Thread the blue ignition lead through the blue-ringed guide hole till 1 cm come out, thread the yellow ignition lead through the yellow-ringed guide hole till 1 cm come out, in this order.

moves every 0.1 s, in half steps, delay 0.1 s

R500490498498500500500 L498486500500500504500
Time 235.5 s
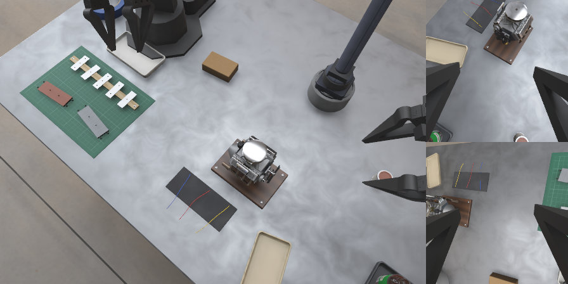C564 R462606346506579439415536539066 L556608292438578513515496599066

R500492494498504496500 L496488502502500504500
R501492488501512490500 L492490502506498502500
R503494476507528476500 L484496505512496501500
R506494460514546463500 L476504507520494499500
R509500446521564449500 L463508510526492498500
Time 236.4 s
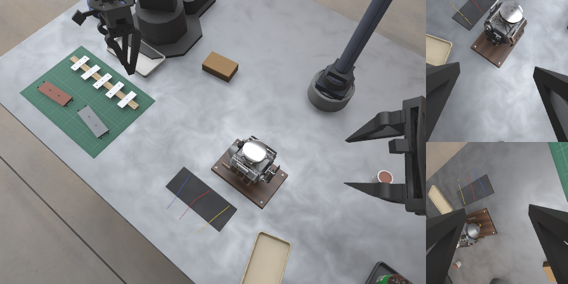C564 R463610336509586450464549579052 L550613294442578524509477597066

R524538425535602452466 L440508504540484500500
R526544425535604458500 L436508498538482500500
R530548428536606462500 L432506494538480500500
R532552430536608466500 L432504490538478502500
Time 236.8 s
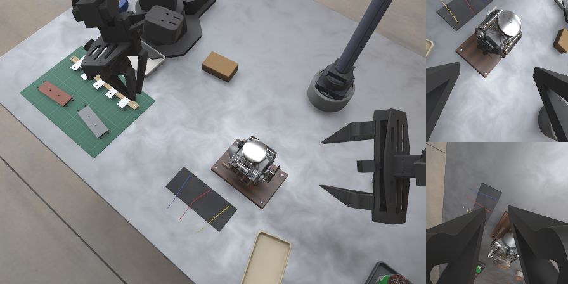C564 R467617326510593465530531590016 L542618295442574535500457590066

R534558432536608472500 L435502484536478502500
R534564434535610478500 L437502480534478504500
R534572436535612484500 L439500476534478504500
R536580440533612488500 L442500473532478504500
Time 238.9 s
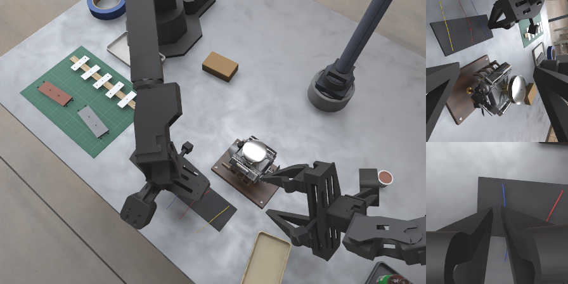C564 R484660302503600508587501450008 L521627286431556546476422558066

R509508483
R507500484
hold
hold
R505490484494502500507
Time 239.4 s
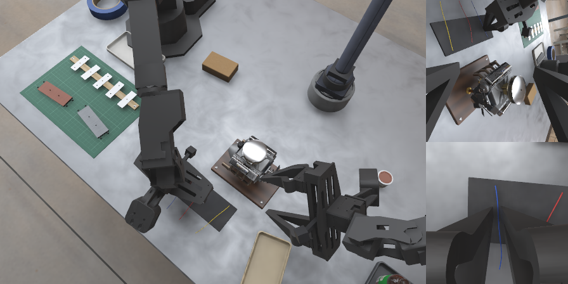C564 R485662301504600508587501450007 L521627286431556546476422558066

R503482484
R505472484
R509464484494500498496
R509470490494500498500
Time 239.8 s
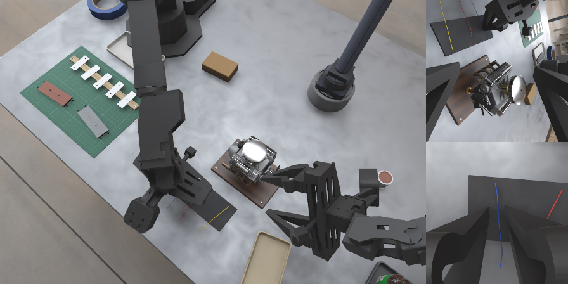C564 R485662301503600508586501450013 L521627286431556546476422558066

R509480490
R507492490
R507498490
R506502494
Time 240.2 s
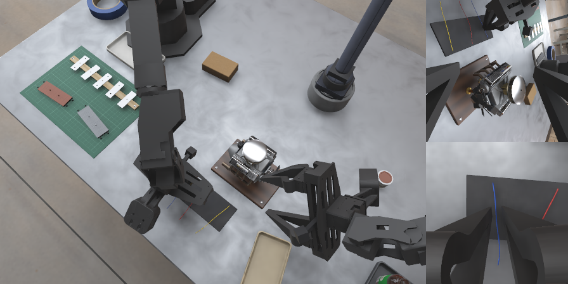C564 R485662300504600507586500450009 L521627286431556546476422558066

R504502496
hold
hold
hold
R504492496
R504488494496500500500
hold
hold
R504488494496500500504
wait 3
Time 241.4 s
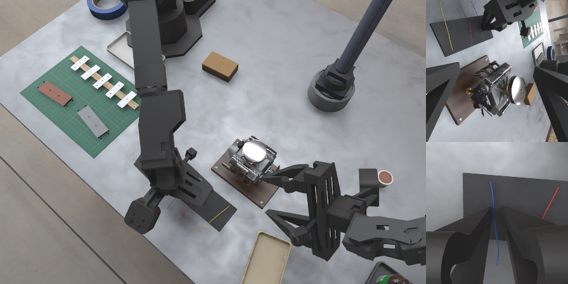C564 R485662300504600506586500449009 L521627286431556546476422558066

hold
hold
R502488494496500500496
hold
hold
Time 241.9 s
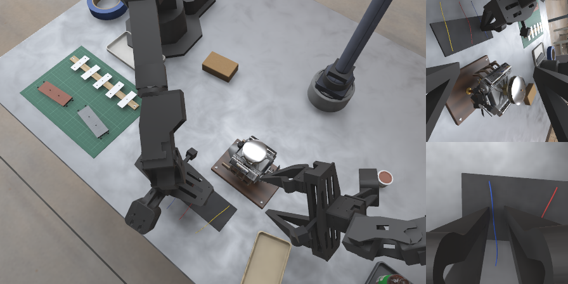C564 R485662300504600506586499450013 L521627286431556546476422558066

hold
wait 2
R504488494496500500497
hold
hold
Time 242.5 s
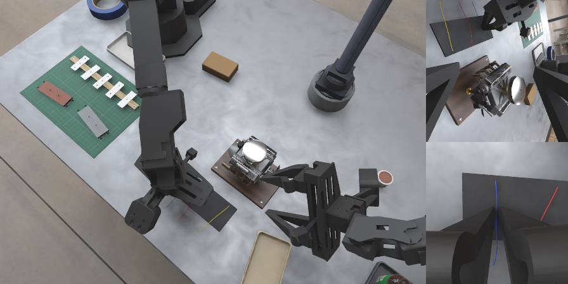C564 R485662300504600506586500449001 L521627286431556546476422558066

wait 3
R504482494496500496500
R504474494494502492500
R507456490491504481500
R507438486488506473500
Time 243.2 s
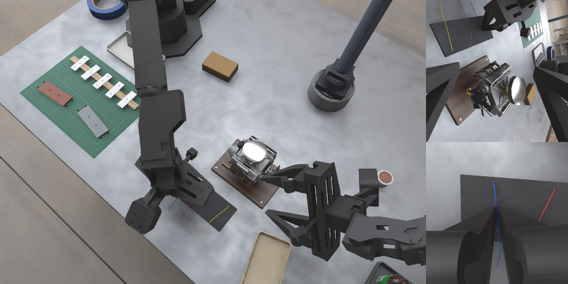C564 R486662300506600506586498449001 L521627286431555546476422558066

R516416475484510465500
R530402464480512459500
R553396451481512457500
R570390438479512455500
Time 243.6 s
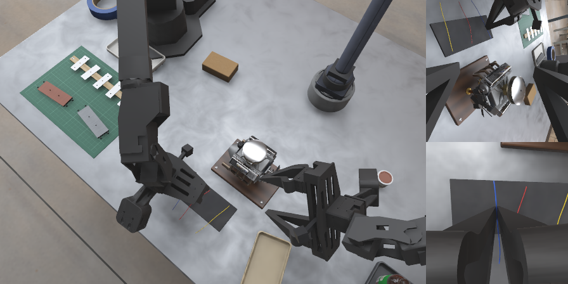C564 R489656298524597502582481445001 L521627286431555546476422558066

R580388439477510455500
R581394445479510455500
R572406462480508459500
R564416476482508465500
